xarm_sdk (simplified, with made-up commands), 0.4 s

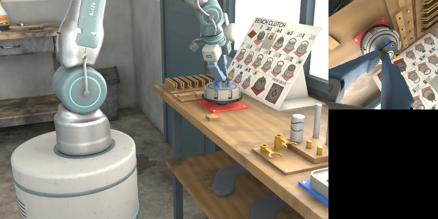R 532 27 105, 38 21 -90, 76 48 44, 8. Base. Camera -291 -1059 437, 46 83 -31, 87 -49 -3
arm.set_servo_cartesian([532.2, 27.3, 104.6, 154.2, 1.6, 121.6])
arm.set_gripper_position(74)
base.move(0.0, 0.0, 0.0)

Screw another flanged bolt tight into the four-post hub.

arm.set_servo_cartesian([528.9, 26.1, 97.7, 154.4, 1.1, 93.2])
arm.set_gripper_position(0)
